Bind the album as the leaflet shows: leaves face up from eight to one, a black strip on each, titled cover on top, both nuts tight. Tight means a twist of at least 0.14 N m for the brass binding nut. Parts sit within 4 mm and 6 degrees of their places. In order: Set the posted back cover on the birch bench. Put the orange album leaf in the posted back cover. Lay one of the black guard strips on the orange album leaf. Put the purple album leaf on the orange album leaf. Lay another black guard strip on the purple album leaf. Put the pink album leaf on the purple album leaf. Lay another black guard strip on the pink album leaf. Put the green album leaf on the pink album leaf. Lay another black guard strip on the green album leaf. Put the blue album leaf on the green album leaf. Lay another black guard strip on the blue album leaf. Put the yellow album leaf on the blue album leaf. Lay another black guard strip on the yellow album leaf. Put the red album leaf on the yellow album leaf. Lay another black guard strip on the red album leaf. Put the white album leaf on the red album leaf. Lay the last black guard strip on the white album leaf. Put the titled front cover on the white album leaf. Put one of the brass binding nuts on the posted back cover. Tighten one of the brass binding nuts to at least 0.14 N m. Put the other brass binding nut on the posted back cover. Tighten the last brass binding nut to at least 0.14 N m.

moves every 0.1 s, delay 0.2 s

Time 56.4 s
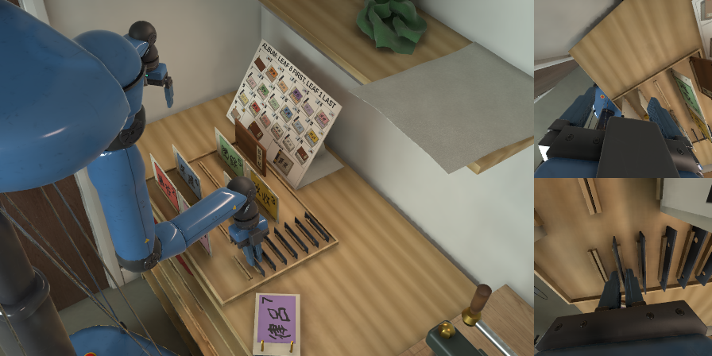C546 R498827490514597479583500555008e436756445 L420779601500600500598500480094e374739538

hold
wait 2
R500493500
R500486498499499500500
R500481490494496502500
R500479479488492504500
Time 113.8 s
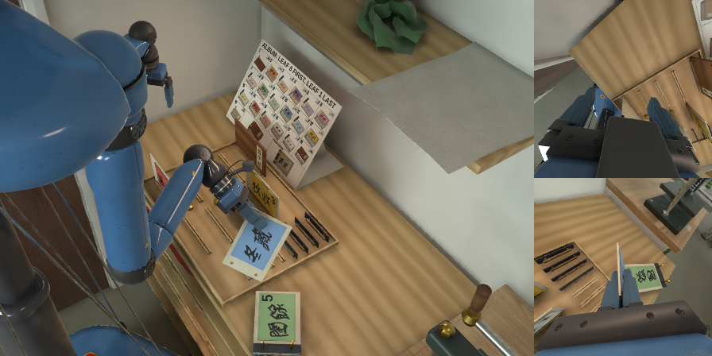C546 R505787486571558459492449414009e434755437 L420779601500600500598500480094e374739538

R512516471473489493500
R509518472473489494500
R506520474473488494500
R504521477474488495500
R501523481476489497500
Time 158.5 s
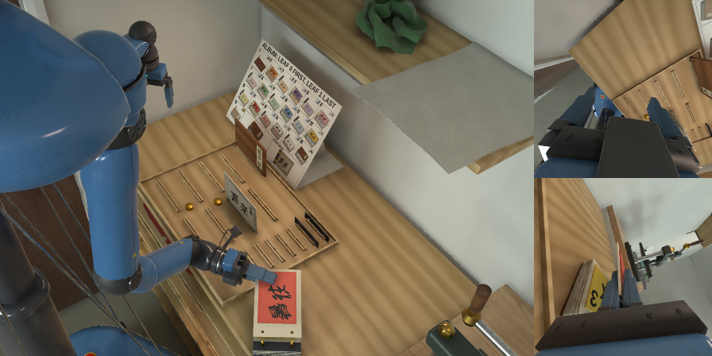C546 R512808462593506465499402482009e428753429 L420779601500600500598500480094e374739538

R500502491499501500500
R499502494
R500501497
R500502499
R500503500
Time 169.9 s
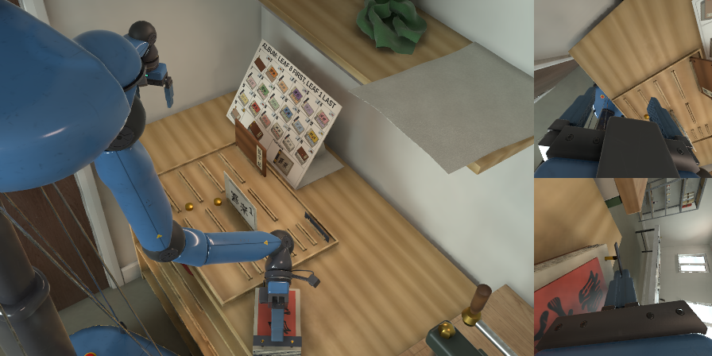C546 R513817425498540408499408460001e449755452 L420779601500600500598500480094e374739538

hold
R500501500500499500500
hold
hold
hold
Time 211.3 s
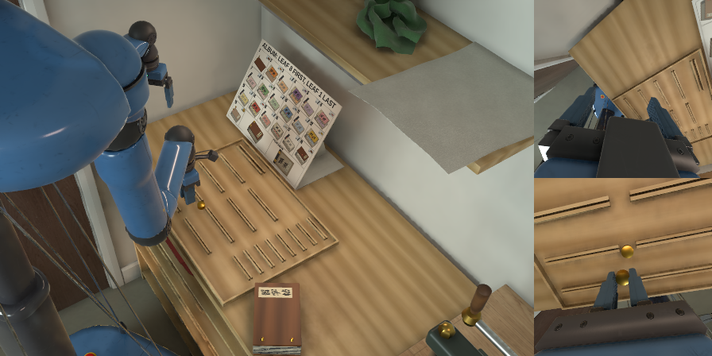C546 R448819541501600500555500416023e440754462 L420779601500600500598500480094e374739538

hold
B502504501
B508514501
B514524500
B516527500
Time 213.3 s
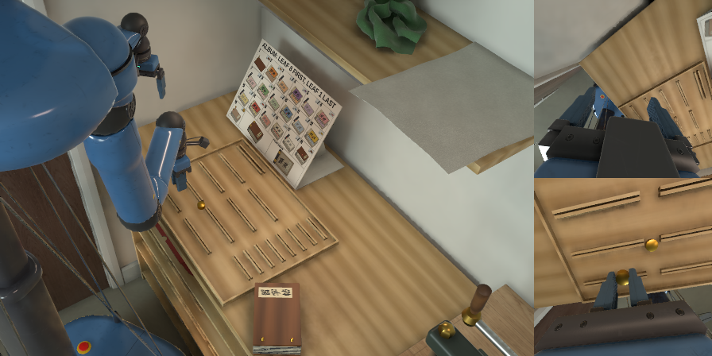C546 R442816551501600500555500416023e433754472 L413778611500600500598500480094e366739549

R543496460497523502500
R546498454497523501500
R545498451498523501500
R542498450498523501500
R539499450497522500500
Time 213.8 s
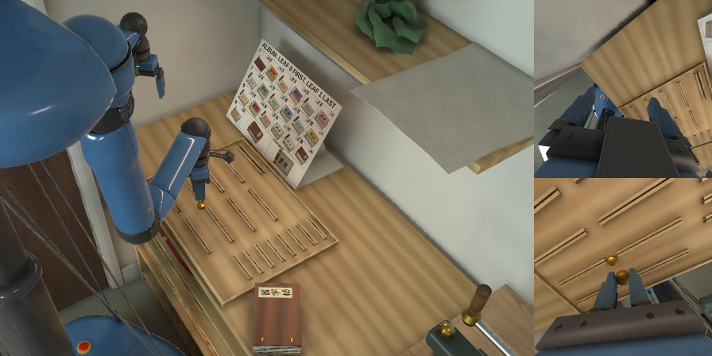C546 R460811534496600496523497403023e433755462 L413779612500600500598500480094e366739549

R537499450497522500500
R536498448498523500500
R535498446498523499500
R532498444498522499500
R530497442499522500500
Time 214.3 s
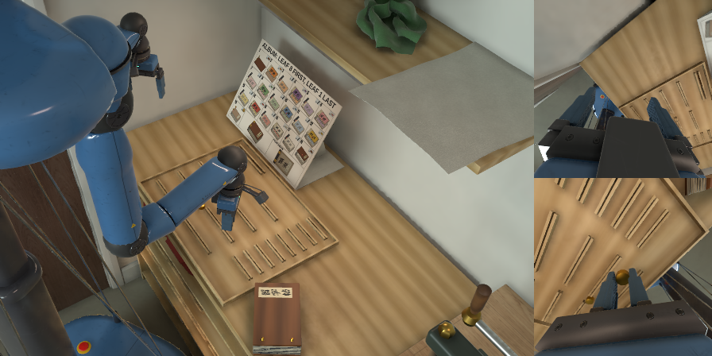C546 R482810506492600496479495402023e427755454 L413779612500600500598500480094e366739549

R527497441499523499500
R524497441498523498500
R521498440498523498500
R518498438499523498500
R514499436499524497500
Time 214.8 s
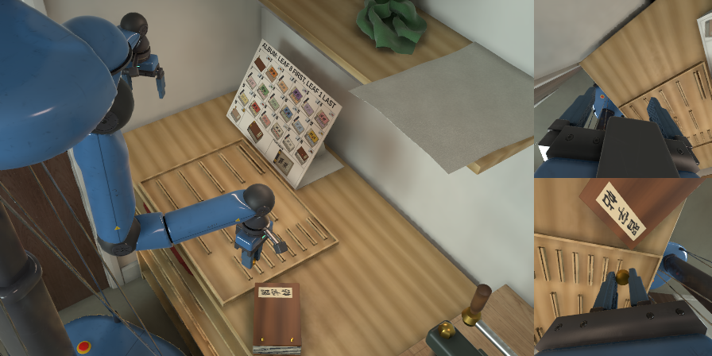C546 R497809474492600499440494420023e424755456 L413779611500600500598500480094e366739549

R510501436498525497500
R507503439498525497500
R504506445499524496500
R502511462499517497500
R501514480498509498500
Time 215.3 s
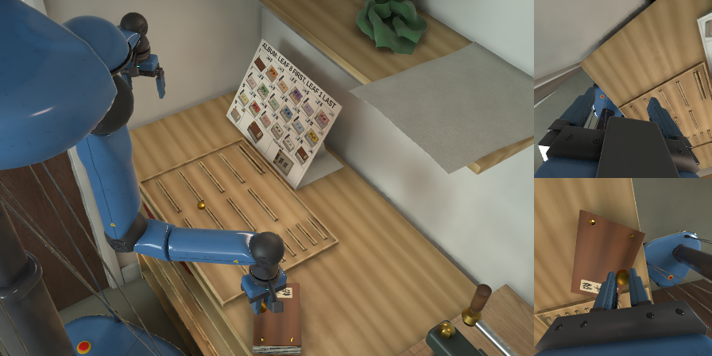C546 R503809440496600501410497456023e428756459 L413779611500600500598500480094e366739549

R501509491498504499500
hold
hold
hold
hold
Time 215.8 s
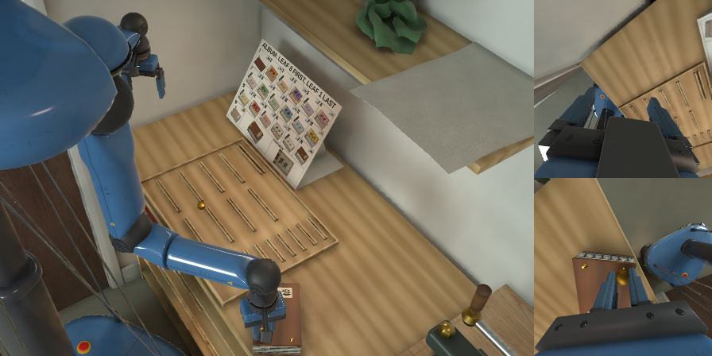C546 R504814428500600500404500473023e430756458 L413779611500600500598500480094e366739549

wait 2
R500501498
R500501497
R500501496
R500502497
R500502498
R500502499
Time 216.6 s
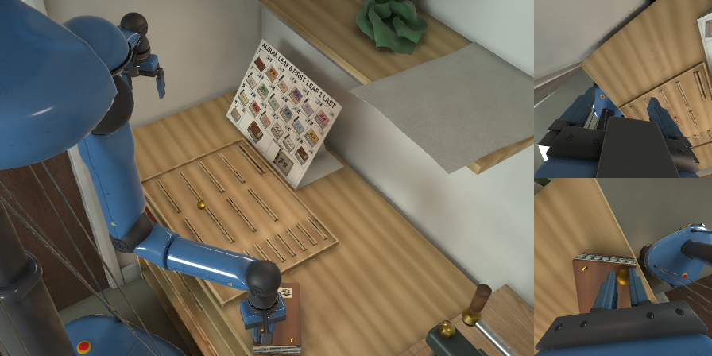C546 R504815427500600500404500473023e430756458 L413779611500600500598500480094e366739549

R500503500
R500503500
R500504500
R500504500
hold
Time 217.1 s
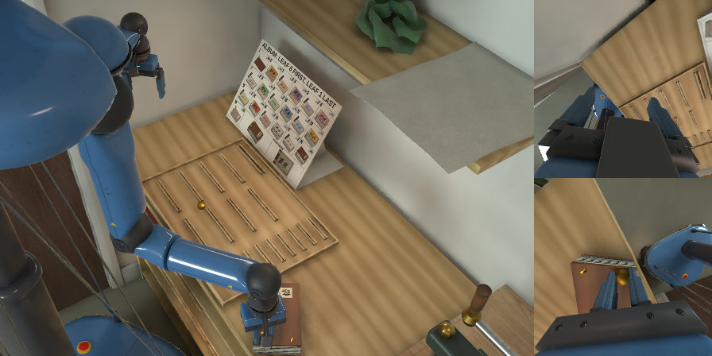C546 R504816427500600500404500473023e431756458 L413779611500600500598500480094e366739549

hold
R500501500500510500500
R500501500500527500500
R500501500500538500500
R500502500500541500500
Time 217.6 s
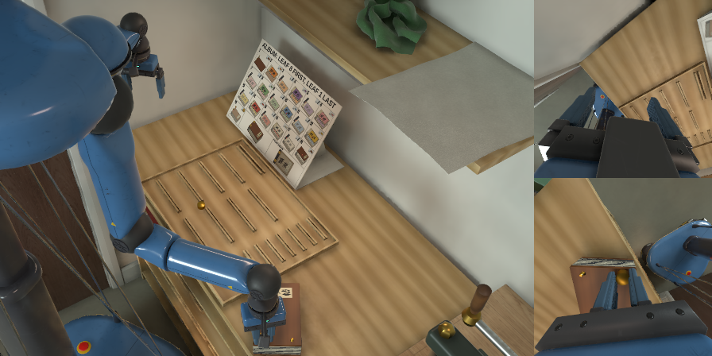C546 R504817427500600500401500485023e431756458 L413779611500600500598500480094e366739549

R500501500500541500500
R500501500500541500500
R500502500500542500500
R500501500500542500500
R500501499500541500500
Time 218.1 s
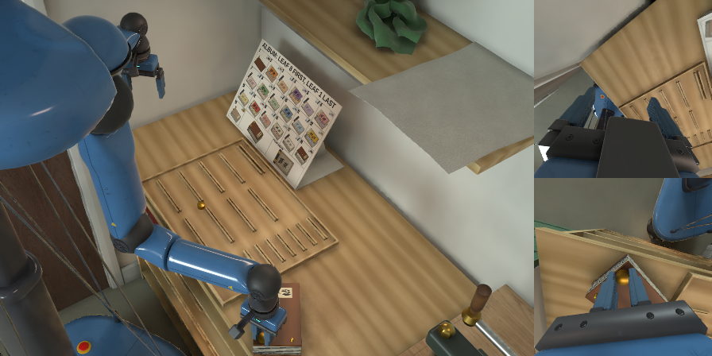C546 R504817427500600500419500559023e431756458 L413779611500600500598500480094e366739549

R499501499500541500500
R499502500500541500500
R499502500500541501500
R499501500500541501500
R499501500500541500500
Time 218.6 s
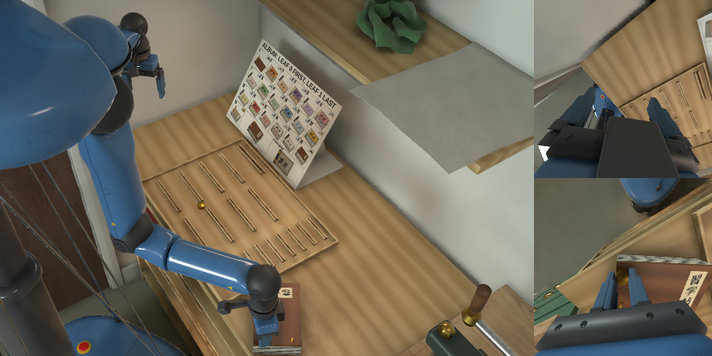C546 R504817427500600500485500599023e431756458 L413779611500600500598500480094e366739549

R499501500500542500500
R499502500500541501500
R499502500500541501500
R499501500500541500500
R499501500500541500500
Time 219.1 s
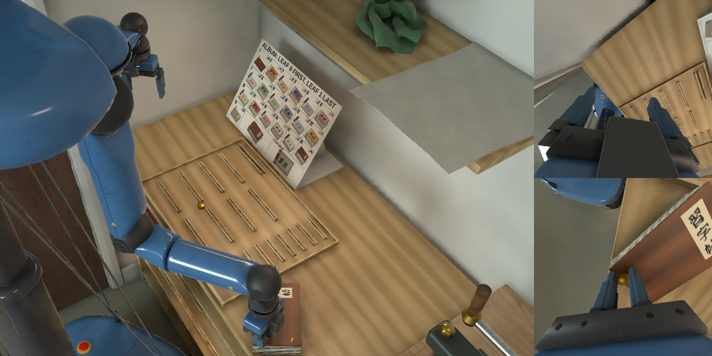C546 R504817426500600500560500580023e431756458 L413779611500600500598500480094e366739549

R499501500500541500500
R499501500500541500500
R499502501500541500500
R499501501500541500500
R499501500501541500500
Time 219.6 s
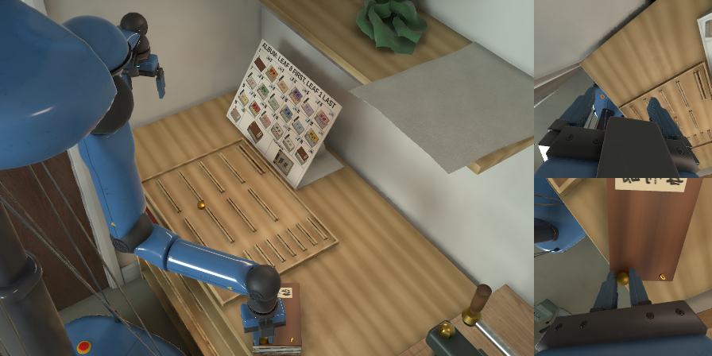C546 R504817426500600500599500513023e431756458 L413779611500600500598500480094e366739549

R500501500501541501500
R500502501500541501500
R500501501500541500500
R500501501500541500500
R500501501500541500500
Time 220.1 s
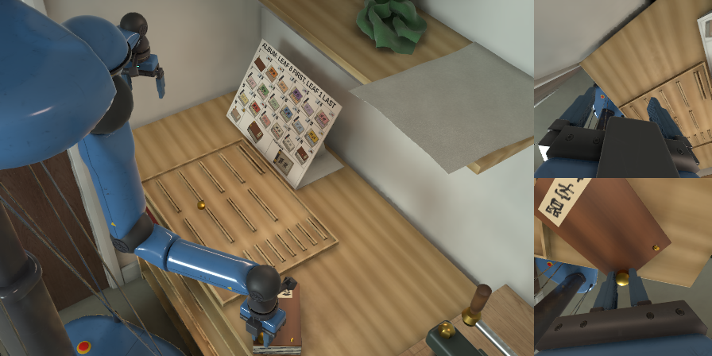C546 R504817426500600500579500438023e431756458 L413779611500600500598500480094e366739549

R500502501500541500500
R500502501500541500500
R500501500500541500500
R500501500500538500500
R500501500500523500500
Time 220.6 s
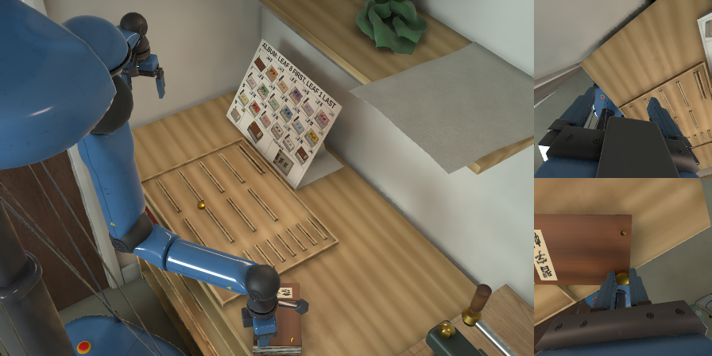C546 R504817427500600500511500401023e430756458 L413779611500600500598500480094e366739549

hold
R500501500500501500500
hold
hold
R500500500500500500500
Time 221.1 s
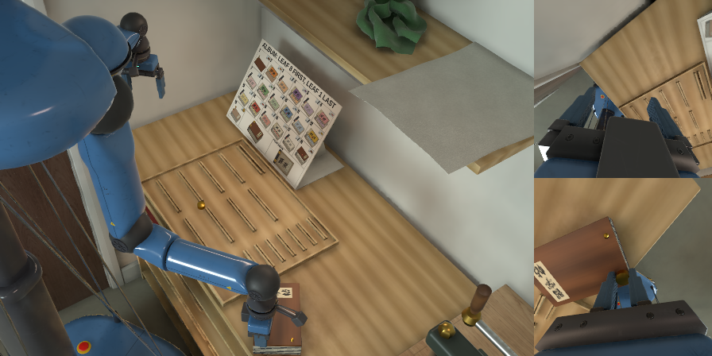C546 R504817427500600500482500402023e430756458 L413779611500600500598500480094e366739549

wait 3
R500500500500500500510
R500500500500500500508
hold
hold
R500500500500498500500
R500500500500480500500
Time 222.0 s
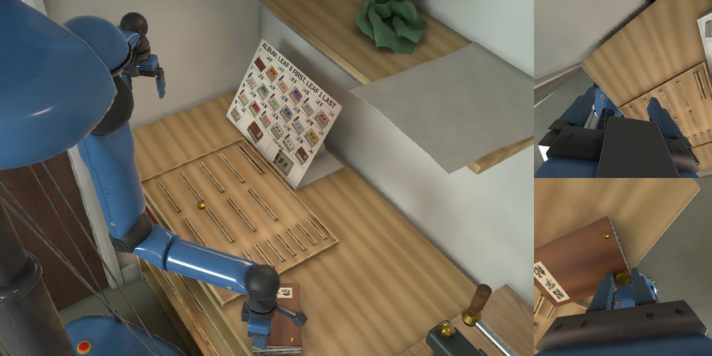C546 R504817427500600500482500402031e430756458 L413779611500600500598500480094e366739549

R501500500500458500500
R501500499500446500500
R500500499500443500500
R500500500500442500500
R500500500500442500500
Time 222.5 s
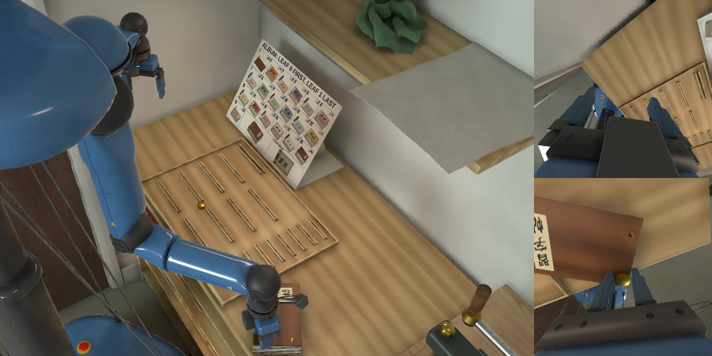C546 R504817427500600500545500411031e431756458 L413779611500600500598500480094e366739549

R500500500500442500500
R500500500500442500500
R500500500500442500500
R500500500501442500500
R500500500501442500500
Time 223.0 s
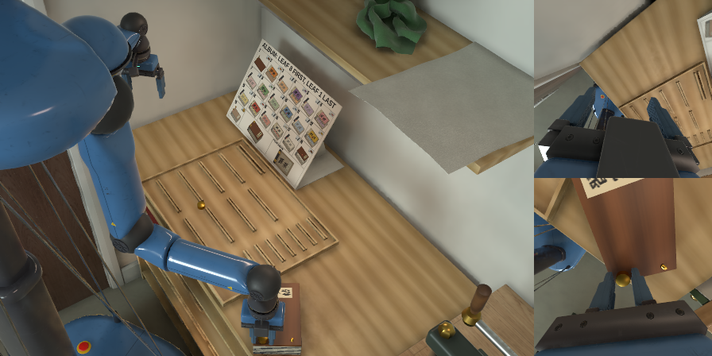C546 R504817427500600500600500502031e431756458 L413779611500600500598500480094e366739549

R500500500500442500500
R499500500500442500500
R499500500500442500500
R500499500500442500500
R500499500500442500500
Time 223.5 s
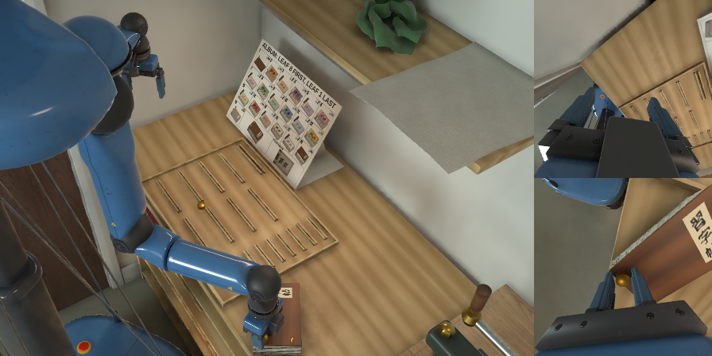C546 R504818427500600500542500591031e431756458 L413779611500600500598500480094e366739549

R500500500500442499500
R500500500500442499500
R500500499500442500500
R500500499500442500500
R500500500500442500500
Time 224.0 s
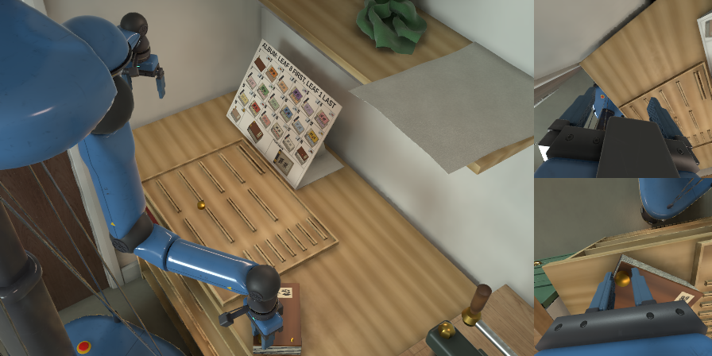C546 R504817427500600500436500577031e430756458 L413779611500600500598500480094e366739549

R500500500500442500500
R500499500500442500500
R500499500500442500500
R500500500500442499500
R499500500500443499500
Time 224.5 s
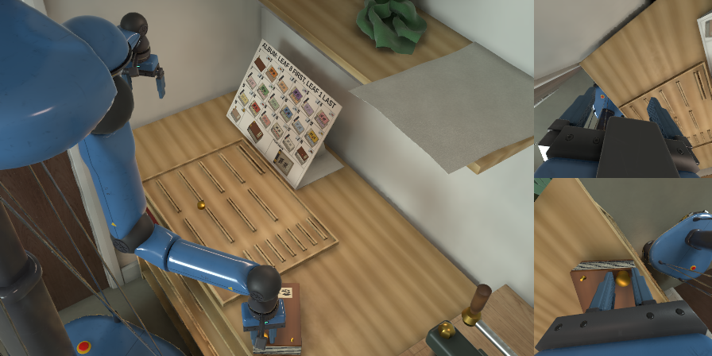C546 R504817427500600500403500476031e431756458 L413779611500600500598500480094e366739549

R499500500500460500500
R500500500500484500500
hold
R500500500500500500500
R500499500500500500486
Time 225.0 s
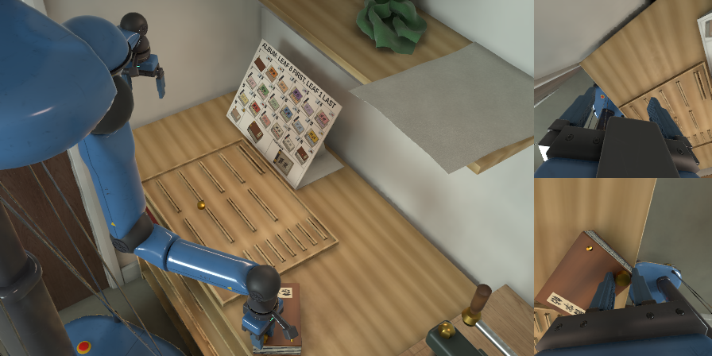C546 R504818427500600500441500419031e431756458 L413779611500600500598500480094e366739549

hold
R500500500
hold
R500500500500501500500
R500500500500518500500
R500500500500542500492
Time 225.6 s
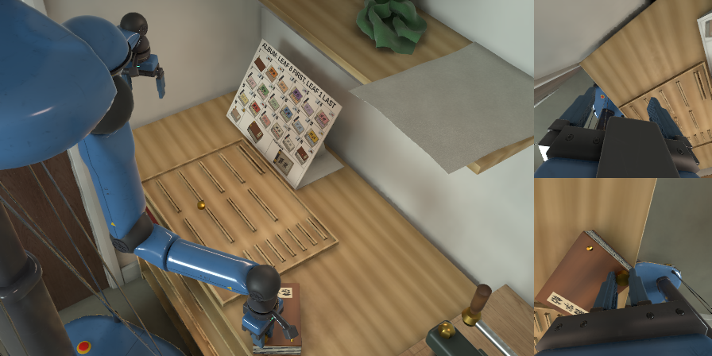C546 R504817427500600500441500419023e431756458 L413779611500600500598500480094e366739549

R500500500500555500500
R500500500500557500500
R500500500500558500500
R500500500500558501500
R500500500500558501500
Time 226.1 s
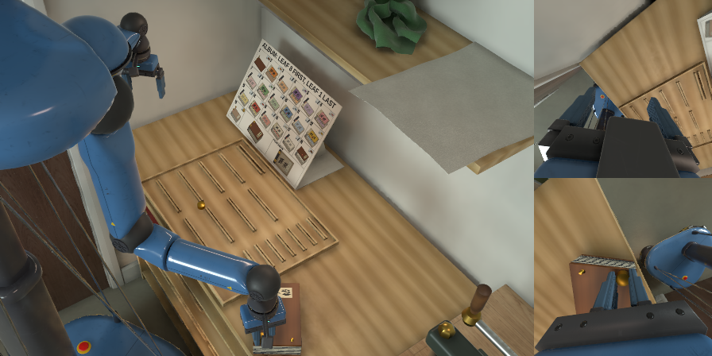C546 R504817427500600500402500482023e430756458 L413779611500600500598500480094e366739549

R500500500500558500500
R499500500500558500500
R499500500500558500500
R499500500500558500500
R499500500500558500500
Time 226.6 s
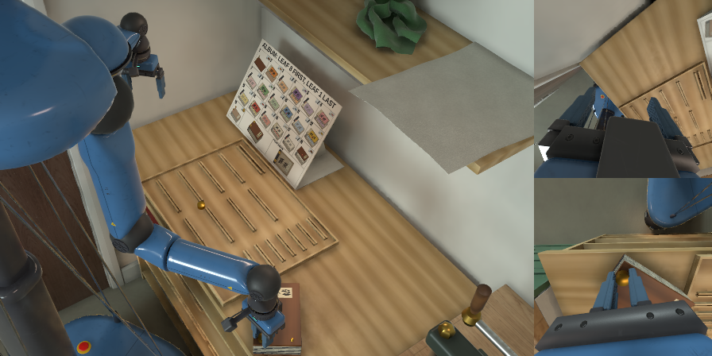C546 R504817427500600500441500581023e431756458 L413779611500600500598500480094e366739549

R499500500500558500500
R499500500500558500500
R499500500500559500500
R499500500501558500500
R499500500501558500500
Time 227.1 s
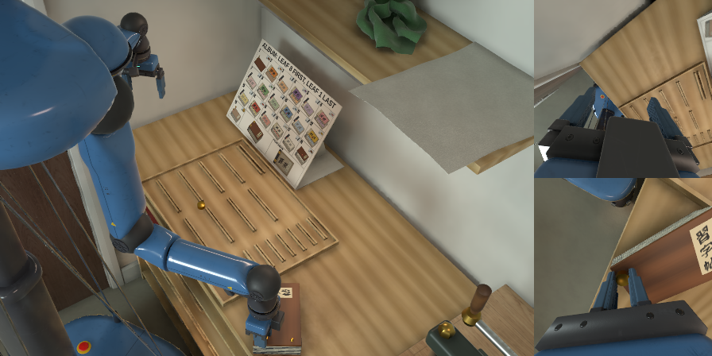C546 R504818427500600500547500588023e431756458 L413779611500600500598500480094e366739549

R500500500500558501500
R500500500500558501500
R500500500500558500500
R500500500500558500500
R500500500500558500500
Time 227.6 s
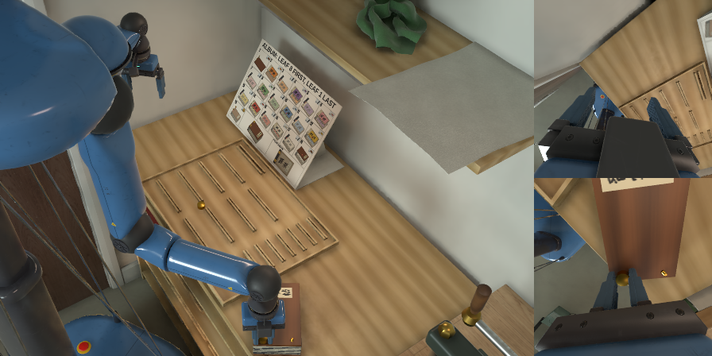C546 R504818427500600500600500496023e431756458 L413779611500600500598500480094e366739549

R500500500500558500500
R500500500500558500500
R500500500500558500500
R500500500500557501500
R500500500500540500500
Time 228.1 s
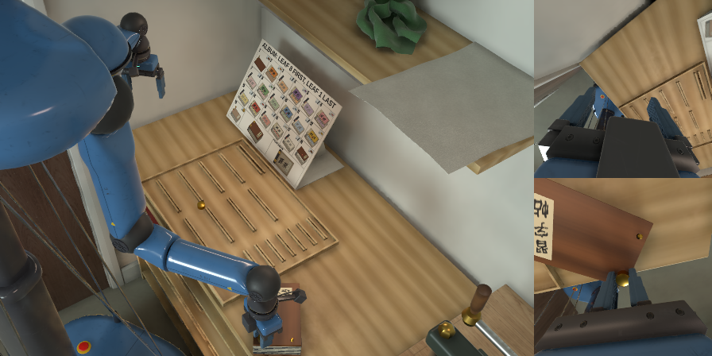C546 R504818427500600500540500408023e431756458 L413779611500600500598500480094e366739549

R500500500500517500500
hold
hold
R500500500500500500510
R500500500500500500508
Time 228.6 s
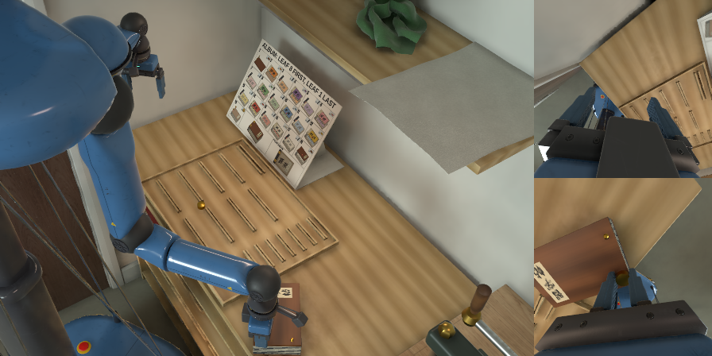C546 R504818427500600500482500402023e431756458 L413779611500600500598500480094e366739549

hold
hold
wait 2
R500500500500492500500
R500500500500470500500
R500500500500451500500
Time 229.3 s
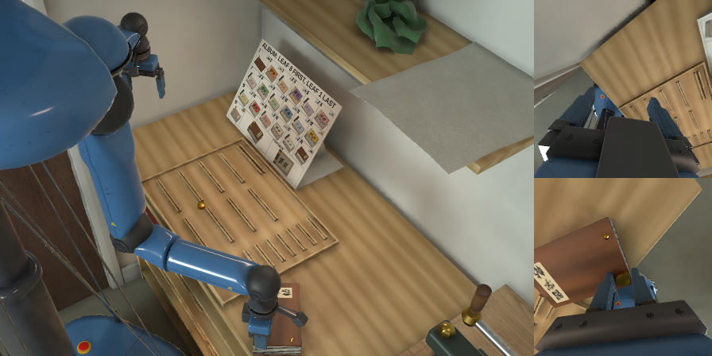C546 R504818427500600500484500401031e431756458 L413779611500600500598500480094e366739549

R500499500500443500500
R500499499500442500500
R500500499500442500500
R500500500501442500500
R500500500501442500500
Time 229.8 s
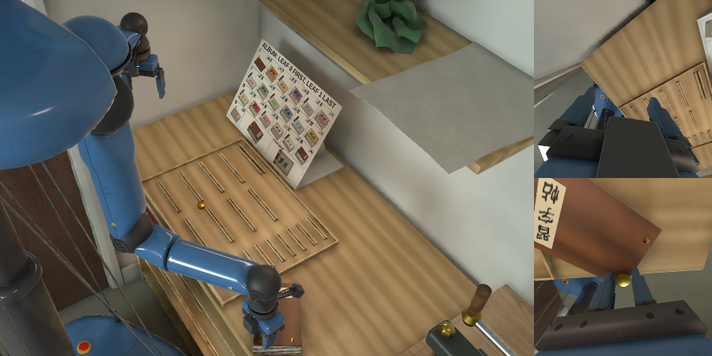C546 R504818427500600500572500431031e431756458 L413779611500600500598500480094e366739549

R500500500500442500500
R500500500500442499500
R499500500500442500500
R499499500500442500500
R500499500500442500500
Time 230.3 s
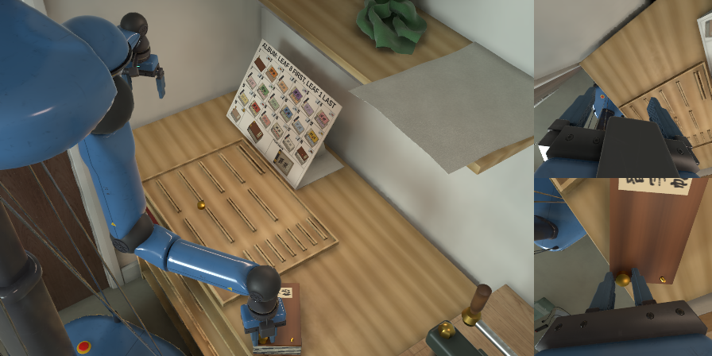C546 R504818427500600500594500535031e431756458 L413779611500600500598500480094e366739549

R500500500500442500500
R500500500500442500500
R500500500500442500500
R500500500500442500500
R500500500500442500500
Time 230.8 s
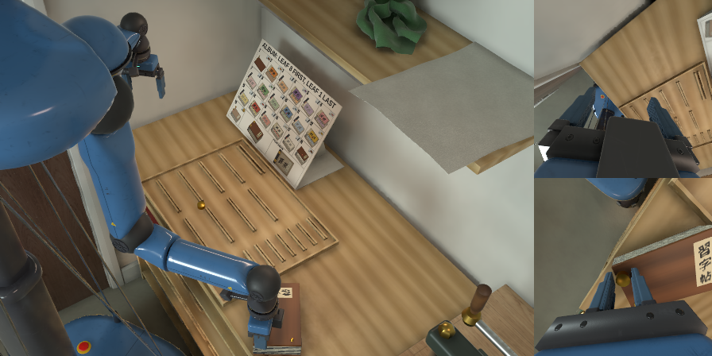C546 R504818427500600500509500600031e431756458 L413779611500600500598500480094e366739549

R500499500500442500500
R500499500500442500500
R500500500500442500500
R500500500500442500500
R500500499500442500500
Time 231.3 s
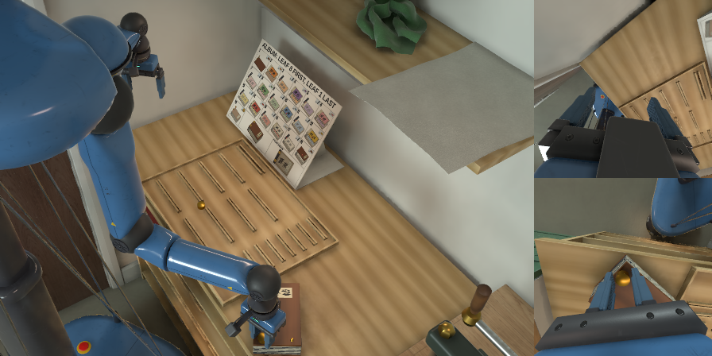C546 R504818427500600500414500552031e431756458 L413779611500600500598500480094e366739549

R500500499501442500500
R500500500501442500500
R500500500500442499500
R499500500500450499500
R499499500500472500500
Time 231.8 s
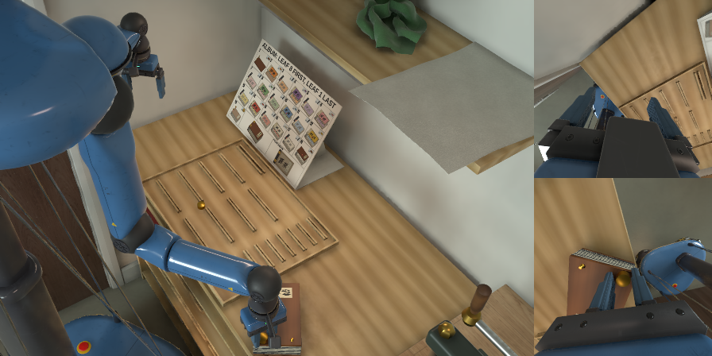C546 R504818427500600501416500445031e431756458 L413779611500600500598500480094e366739549

R500499500
R501500500500499500500
R500500500
hold
R500500500500500500486
R500500500
hold
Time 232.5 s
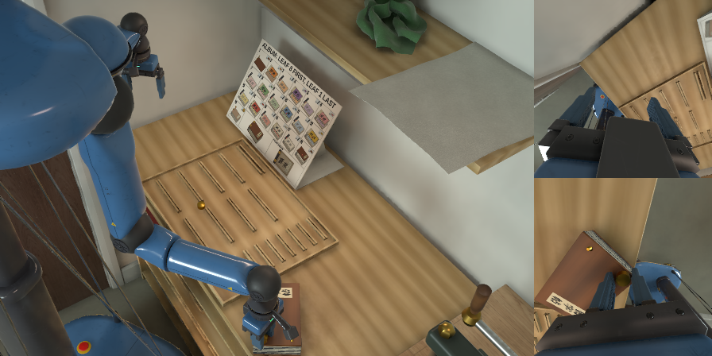C546 R504818427500600500441500419031e431756458 L413779611500600500598500480094e366739549

hold
hold
hold
R500500500500508500492
R500500500500530500500
R500500500500550500500
